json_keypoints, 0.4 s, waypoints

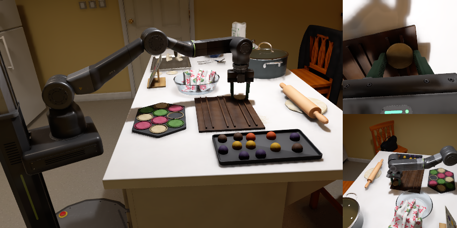R 801 -203 27, 0 -1 -100, 83 -55 0, 55. Base. Camera 55 -1146 503, 36 83 -42, 90 -42 -7
{"arm": {"points": [801.9, -202.6, 147.0, 770.3, -182.6, 27.1, 832.4, -224.0, 27.0]}, "base": [0.0, 0.0, 0.000]}

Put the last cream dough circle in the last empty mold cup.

{"arm": {"points": [802.5, -202.9, 147.7, 765.6, -179.0, 28.0, 837.5, -226.9, 27.4]}, "base": [-0.1, -0.1, 0.000]}
